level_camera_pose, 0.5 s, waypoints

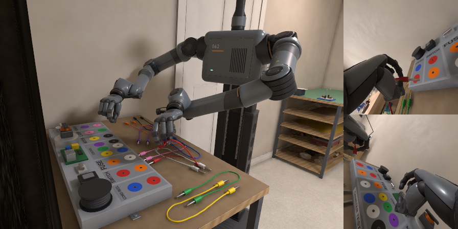R -238 271 788, -7 86 -50, -15 -51 -85, 9, tips 17 28 108, 26 64 109, 6 44 75, -13 40 67. L -14 286 618, 5 84 -53, 41 47 78, 1, tips 15 -33 108, 25 -56 109, 6 -45 63, -14 -43 56. Base. Camera 408, 1 28 96, 100 -4 0
R441568447493586450485449415009t500500500i500500500m500500500r500500500 L496571405505584447541547578001t500500500i500500500m500500500r500500500 B500500500

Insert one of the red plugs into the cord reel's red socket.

Rt500500499 L494569399496574433567552553000t503491497i499507496m500500499
